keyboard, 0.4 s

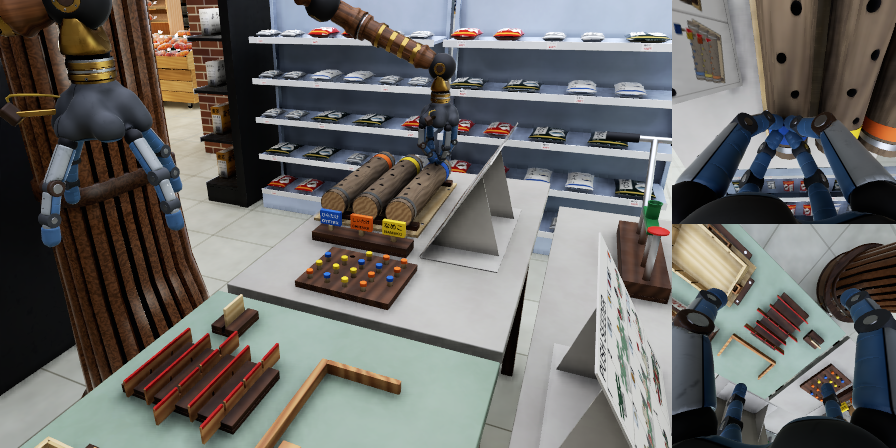R -325 281 707, 0 100 0, 48 0 87, 195, tips 0 -110 179, 109 0 179, 0 109 179, -109 0 179. L 315 499 1612, 0 100 0, -95 0 -31, 10, tips 0 14 179, 15 0 179, 0 -15 178, -14 1 179. Base. Camera 621, -1 41 91, 100 2 0

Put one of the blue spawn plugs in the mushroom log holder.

L> f3 x10
